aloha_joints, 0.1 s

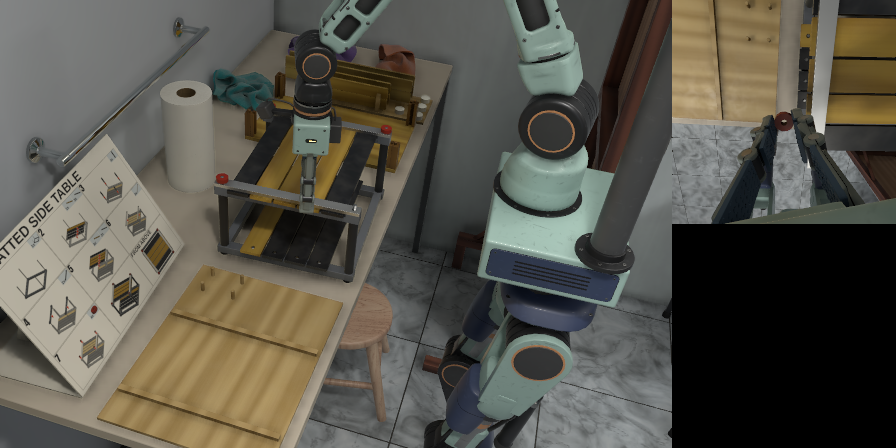R joints 11 24 21 123 -15 35 3, 424 46 227, 1 0 -100, 29 -96 0, 22. Torso joints 444. Camera 135 1094 1049, 17 -76 -63, -96 -27 7
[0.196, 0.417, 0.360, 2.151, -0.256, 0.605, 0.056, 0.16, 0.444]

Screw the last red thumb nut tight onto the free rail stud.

[0.319, 0.307, 0.436, 2.229, -0.211, 0.644, -0.169, 0.13, 0.444]
